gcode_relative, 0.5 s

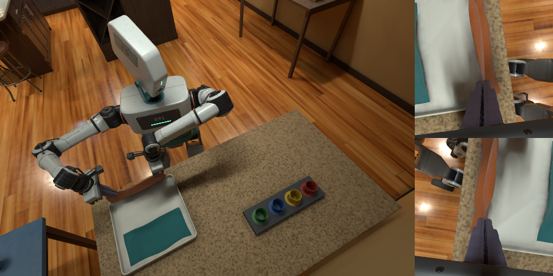R 403 -276 119, -9 20 -98, 97 22 -5, 2. L 359 -77 121, 0 -21 -98, -97 -22 5, 2. Base. Camera 842 141 995, -58 6 -81, 22 97 -8

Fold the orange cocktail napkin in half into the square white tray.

T1 G91 G1 X66.3 Y15.2 Z-47.7 A-2.4 B10.0 C-0.2 S4.0
T2 G91 G1 X66.0 Y16.0 Z-49.0 A-2.3 B10.2 C-0.3 S4.1
